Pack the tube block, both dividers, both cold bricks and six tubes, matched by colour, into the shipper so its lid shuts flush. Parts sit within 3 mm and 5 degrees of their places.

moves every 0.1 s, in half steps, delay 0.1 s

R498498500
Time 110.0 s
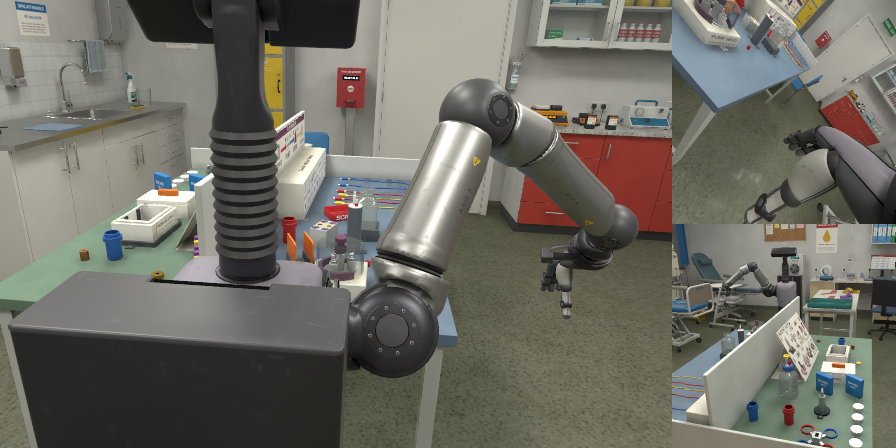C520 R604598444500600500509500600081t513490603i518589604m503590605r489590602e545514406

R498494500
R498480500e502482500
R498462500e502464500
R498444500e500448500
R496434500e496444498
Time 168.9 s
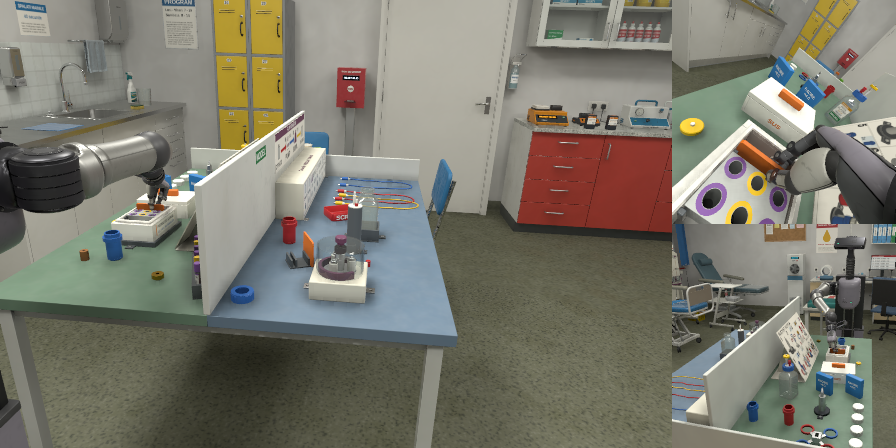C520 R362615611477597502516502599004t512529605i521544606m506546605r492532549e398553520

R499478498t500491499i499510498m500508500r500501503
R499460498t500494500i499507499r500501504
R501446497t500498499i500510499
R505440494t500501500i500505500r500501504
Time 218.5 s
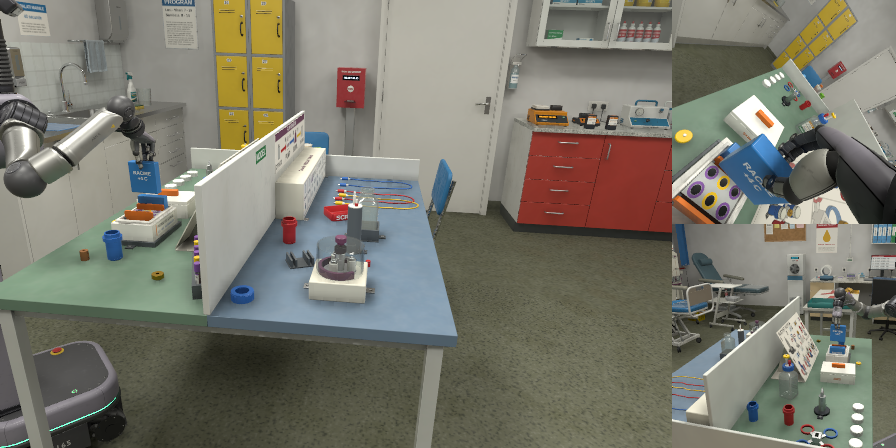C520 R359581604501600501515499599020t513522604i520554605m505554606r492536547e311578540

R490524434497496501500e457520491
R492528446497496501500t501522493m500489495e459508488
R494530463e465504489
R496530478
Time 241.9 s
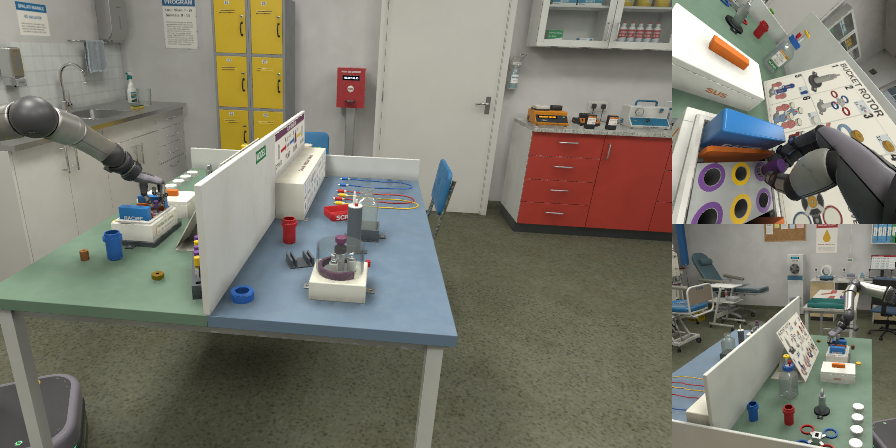C520 R367612605511599500577491563007t513527604i520549606m505544605r492536546e335536523

Rt503516495i497488495m500497499
R498500502500500500500t503517495m500496499
Rt502512496i498490496m500497499
Rt501504499i500496499m500499500
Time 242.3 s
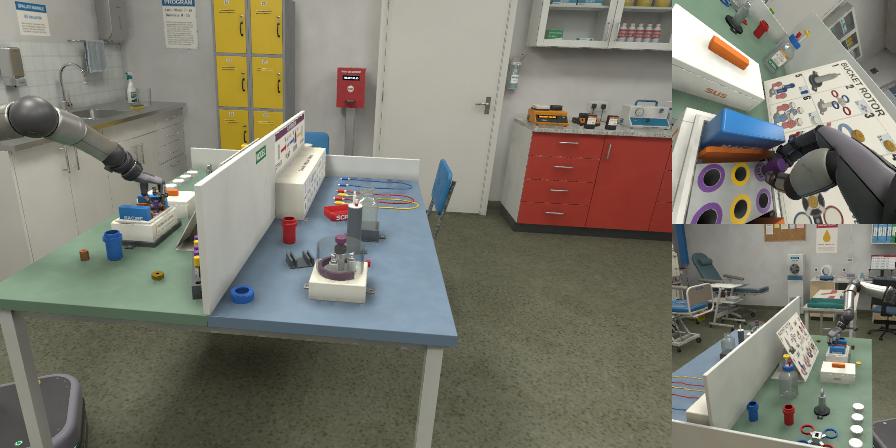C520 R367612605510599500577492563007t512527604i520549605m505544605r492536546e335536523

R498498502t500499500i501500500m500501500
Rt500498500i500502500m500503500
Rt500497500i500503500m500504500
R500498502t500496500i500504500m500505500
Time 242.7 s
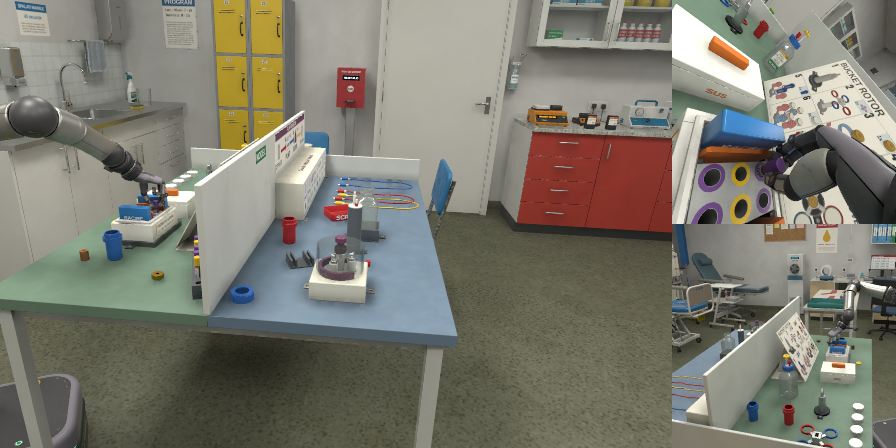C520 R367612605510599500577492563011t512525604i521551606m505545605r492536546e335536523

R500494502t500493500i499508500m500512500r500499504
R498482502t500496500i499506500e498498491
R498468502t500499500i499506500r500499504
R498456502r500499505
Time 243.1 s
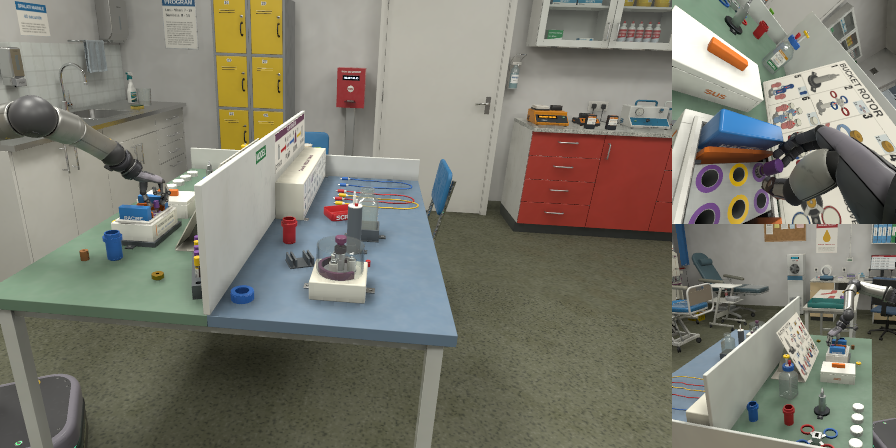C520 R367609605510599500577492563025t512520604i520558606m505557605r492535550e335535522

R498452502i500501500
R498464502i500499500r500499504
hold
hold
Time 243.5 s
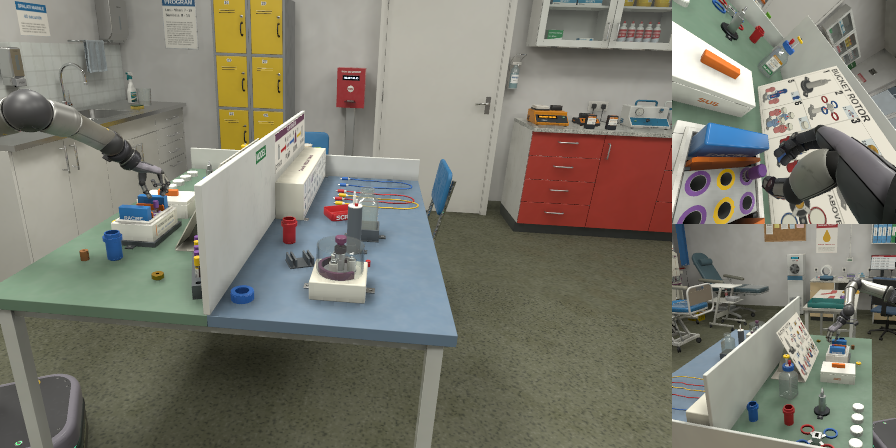C520 R367603605510599501577492563025t512521604i520559606m505558605r492534554e334532521

hold
hold
hold
hold
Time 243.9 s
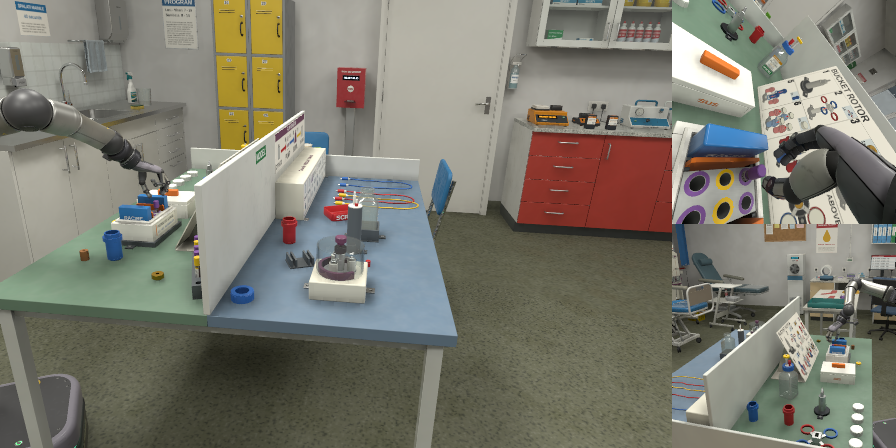C520 R367603605510599500577492563025t512521604i520558606m505558605r492534555e334532521

hold
R512492484500502500500t500492500i500508500m501507500
R524486464500504500500
R539480443500508502500m500507500
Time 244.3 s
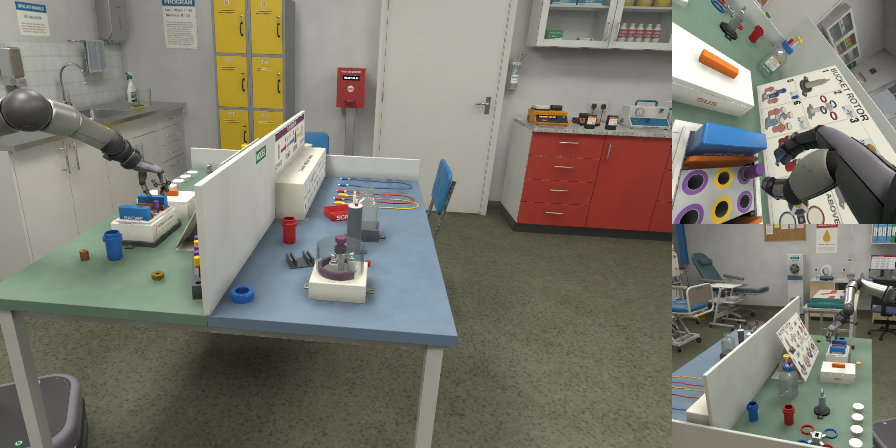C520 R369602603510599500578492562035t512516604i520563606m505563605r492534555e333531519

R546478428500512502500m500503500
R550478419499514504500
R549482414499516504500
R548484412501518504500e476512442
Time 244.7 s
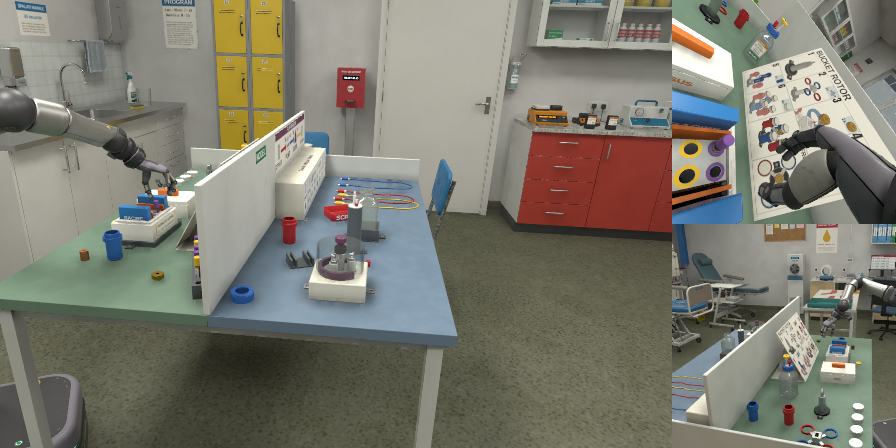C520 R377599589508600500583494556040t512513604i520566606m505566605r492534555e329531509

R544488409501518504500
R542492409501518504500
R538496410499518504500
R534498419499518504500
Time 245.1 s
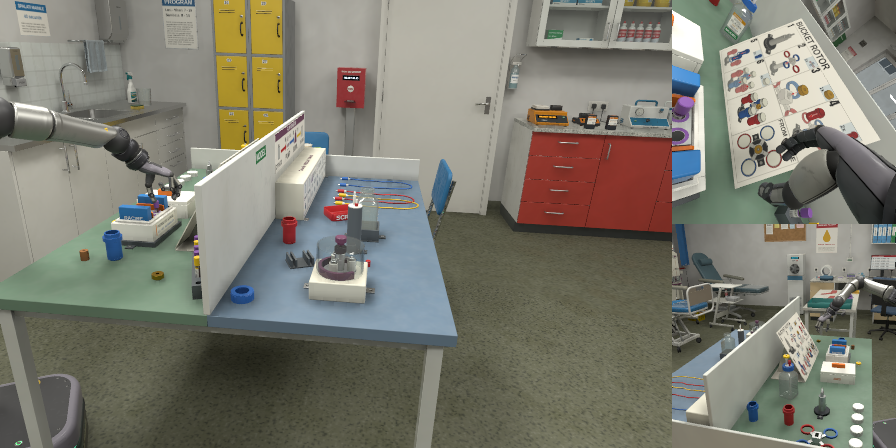C520 R384598575506600500588495548040t512513604i520566606m505566605r492534555e326533502

R530500429499516504500
R530504439500514502500
R533506444500512502500
R535508450500512502500
